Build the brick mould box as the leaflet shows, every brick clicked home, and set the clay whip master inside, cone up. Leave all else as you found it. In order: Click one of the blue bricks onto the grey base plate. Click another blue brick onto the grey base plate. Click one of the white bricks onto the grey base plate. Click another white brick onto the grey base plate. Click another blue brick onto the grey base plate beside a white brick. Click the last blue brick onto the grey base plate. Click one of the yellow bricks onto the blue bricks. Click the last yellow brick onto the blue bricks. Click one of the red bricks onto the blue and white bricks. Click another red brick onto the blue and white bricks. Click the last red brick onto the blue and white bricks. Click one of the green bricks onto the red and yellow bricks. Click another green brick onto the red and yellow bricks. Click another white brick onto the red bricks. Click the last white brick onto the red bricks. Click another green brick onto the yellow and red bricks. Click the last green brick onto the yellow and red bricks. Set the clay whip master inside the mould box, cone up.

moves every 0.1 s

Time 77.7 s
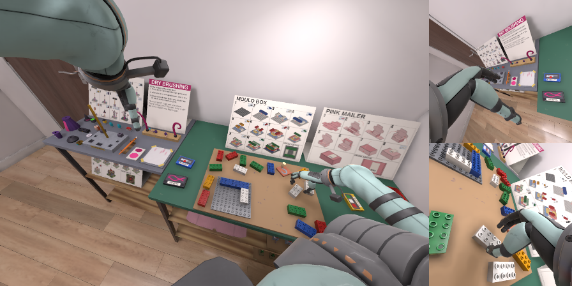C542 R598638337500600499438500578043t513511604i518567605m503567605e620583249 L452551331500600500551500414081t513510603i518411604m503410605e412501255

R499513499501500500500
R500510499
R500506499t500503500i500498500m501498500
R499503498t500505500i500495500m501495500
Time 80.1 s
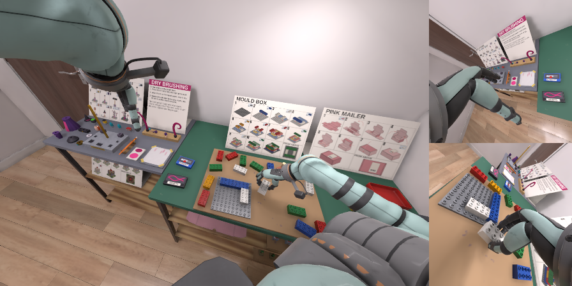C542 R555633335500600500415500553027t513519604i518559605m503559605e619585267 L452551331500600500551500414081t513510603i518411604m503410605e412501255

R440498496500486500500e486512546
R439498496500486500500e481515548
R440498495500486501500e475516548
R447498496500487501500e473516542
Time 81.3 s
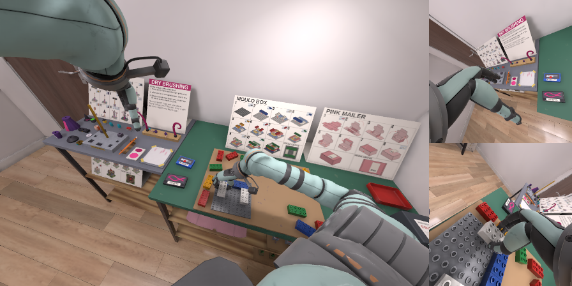C542 R514635333500600500402500522027t513519604i518559605m503558605e602598298 L452551330500600500551500414081t513510603i518411604m503410605e413501255

hold
hold
hold
R500504499500498500500
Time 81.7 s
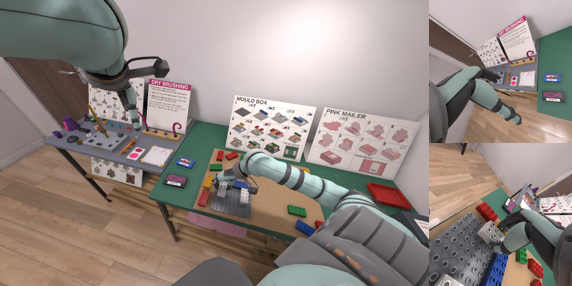C542 R514635333500600500402500522027t513519604i518559605m503558605e602598298 L452551330500600500551500414081t513510603i518411604m503410605e413501255

R500510500500497500500
R500510500500498500500
R500507501
R500505500t499511498i500494499
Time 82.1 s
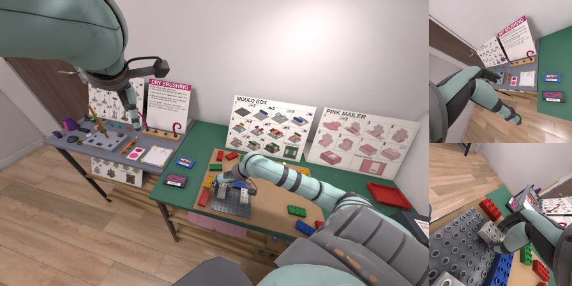C542 R514640334500600500402500519027t513519604i518559605m503558605e601599297 L452551330500600500551500414081t513510603i518411604m503410605e413501255

R500503499
R500502499
R500501499
R500501499
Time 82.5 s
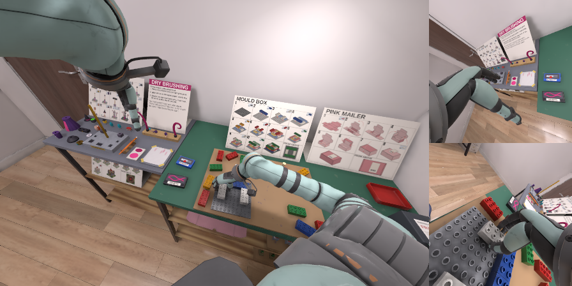C542 R514641334500600500402500519027t513519604i518559605m503558605e601600297 L452551331500600500551500414081t513510603i518411604m503410605e413501255

hold
R500501499
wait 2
R500501499t500519495i500489497m501493498
R500502499t501529489i499482494m501490497
Rt502531488i499481494m501489497
R500503499t502531488i499481494
R500506499m500488496
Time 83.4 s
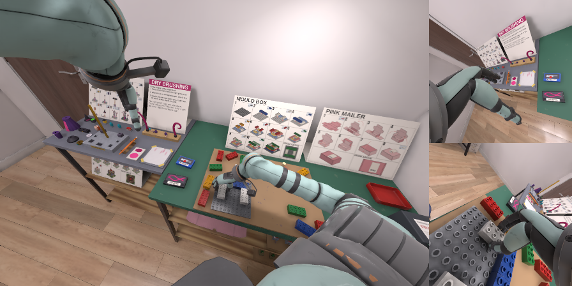C542 R514642334500600500402500519025t513520604i518558605m504558605e601600297 L452551331500600500551500414081t513510603i518411604m503410605e413501255

R500509499
R500511499
R500512499t504531488
R500512499
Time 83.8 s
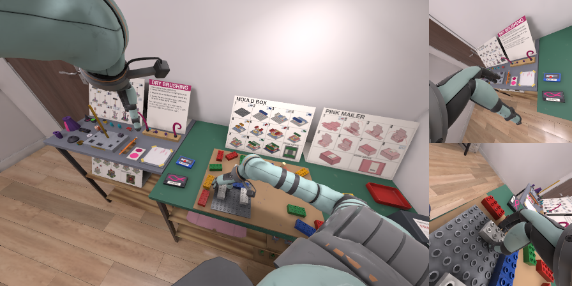C542 R514643335499600501402499519025t512519604i517557605m504557604e600601297 L452551331500600500551500414081t513510603i518411604m503410605e413501256

R500512499
hold
hold
R500507499t502517496i500490498m500494499
R500502499t500500501i500499500m500499500
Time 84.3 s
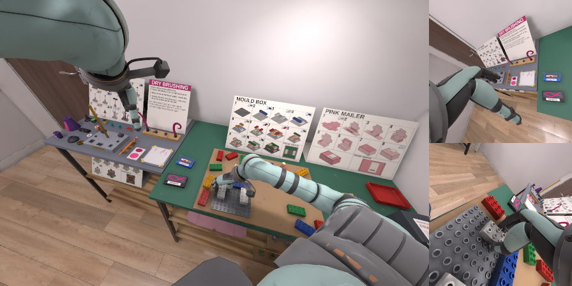C542 R514643335500600501402500519026t512519604i517557605m503557604e600601297 L452551331500600500551500414081t513510603i518411604m503410605e413501256

R500500499t500499500i500501500m500501500
R500498499t500499500i500502500m500502500
R500493498t500499499i500502500m500502500e500499500
R500487498t500498500i500503500m500503500e500497502
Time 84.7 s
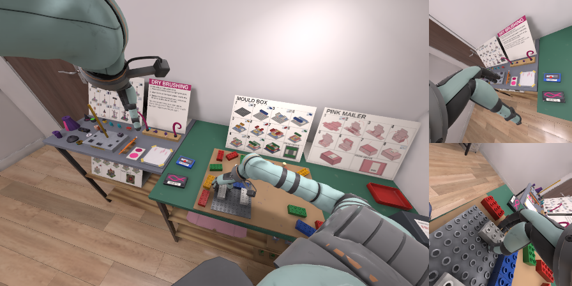C542 R514642334500600500402500519031t512516604i518560605m503560605e601600296 L452551330500600500551500414081t513510603i518411604m503410605e413501255

R500485498t500495500i500506500m500506500
R502487500t500496500
R511487505t500498500
R523487511
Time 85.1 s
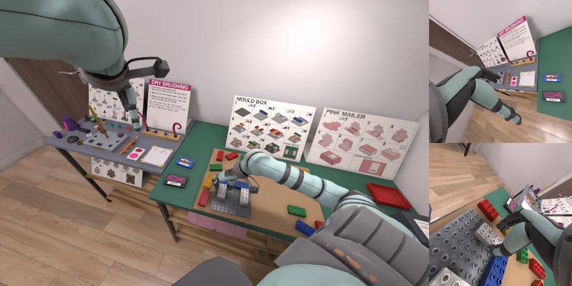C542 R516636335500600500402500519040t512513604i518565605m503565605e603597298 L452551330500600500551500414081t513510603i518411604m503410605e413501255

R536491518e518481491
R545496523500501500500e517484487
R551499526e516485487
R553499527500501499500e513487489
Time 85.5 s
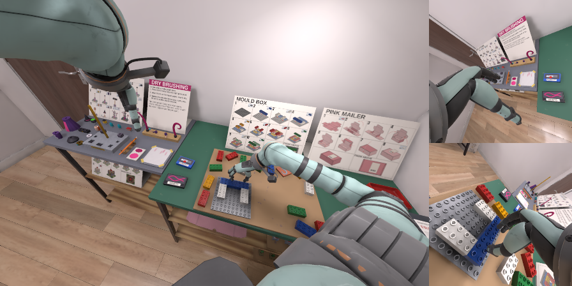C542 R535634345499600500402499520040t512513604i518566605m503565605e611589292 L452551330500600500551500414081t513510603i518411604m503410605e413501255

R554499528e509491491
R554499528501501499500
R554499527501502499500
R553498527
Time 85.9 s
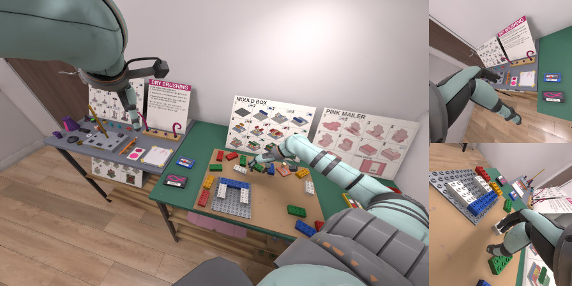C542 R559634357499600500402499522040t512513604i518566605m503565605e614585289 L452551331500600500551500414081t513510603i518411604m503410605e412501255

R548499524500501499500
R540499519
R528498513
R517499508
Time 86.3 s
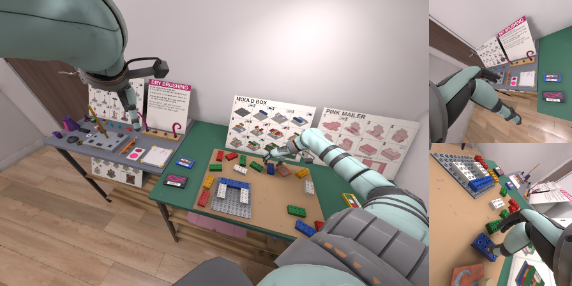C542 R577634366499600500403499522040t512513604i518566605m503565605e613583292 L452551330500600500551500414081t513510603i518411604m503410605e412501254

R507499503
R502498500500501499500
hold
hold
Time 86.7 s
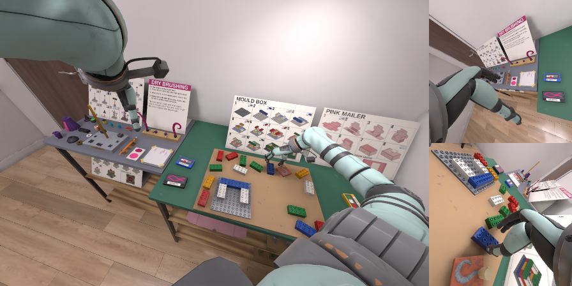C542 R579634367500600500403500523040t512513604i518566605m503565605e613583293 L452551330500600500551500414081t513510603i518411604m503410605e412501254

hold
R498506495
R498514492500501500500
R498515494
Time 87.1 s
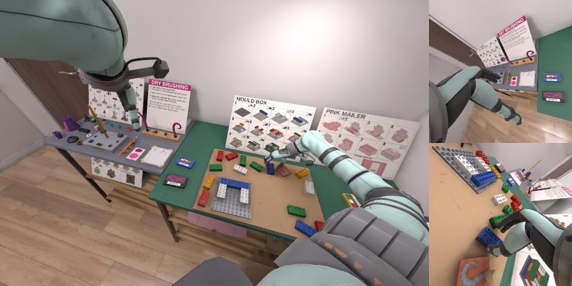C542 R578639365500600500403500524040t512513604i518566605m503565605e613585292 L452551330500600500551500414081t513510603i518411604m503410605e412501254

R499513497
R499510499
R500507499t500504500i500498500m500498500
R500503499t500506500i500495500m500496500
